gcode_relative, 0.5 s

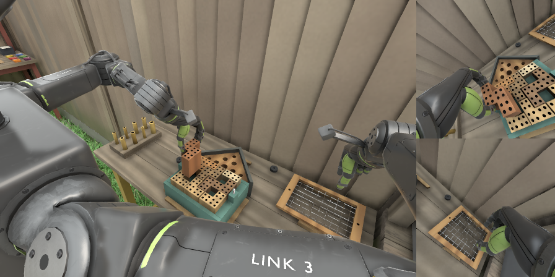R 541 -435 190, -1 -1 -100, 99 16 -1, 24, tips 15 20 124, 15 74 126, 6 44 74, -10 40 66, -22 39 59. L 404 -25 188, 0 0 -100, -100 0 0, 53, tips 15 -12 124, 24 -80 125, 7 -80 125, -10 -43 56, -22 -42 51. Base. Camera 35 -377 593, 63 48 -60, 61 -79 1

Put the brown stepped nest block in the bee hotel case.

T1 G91 G1 X-0.1 Y-0.6 Z-0.3 A0.0 B0.0 C0.0 S24.2
T2 G91 G1 X0.1 Y-0.5 Z-3.4 A-0.1 B-0.1 C0.2 S38.4
